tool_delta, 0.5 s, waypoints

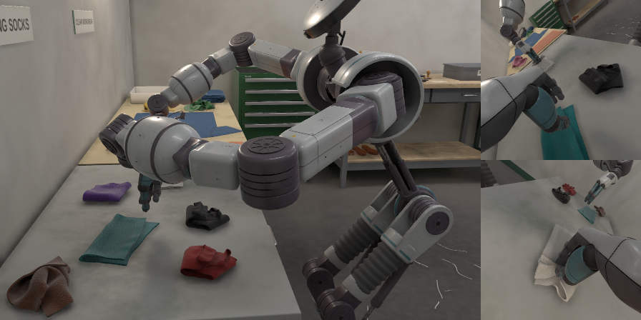R -293 568 1690, 0 100 0, 13 0 -99, 2, tips 23 50 151, 30 73 154, 6 72 153. L -257 502 1200, 1 100 0, -12 0 -99, 45, tips 21 -26 153, 30 -90 155, 6 -91 155. Base. Camera 1394, 0 30 95, 100 -1 0

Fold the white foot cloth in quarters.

R500502494503500500498t501518493i499485495m500494498 L500500500500500500499t500500500
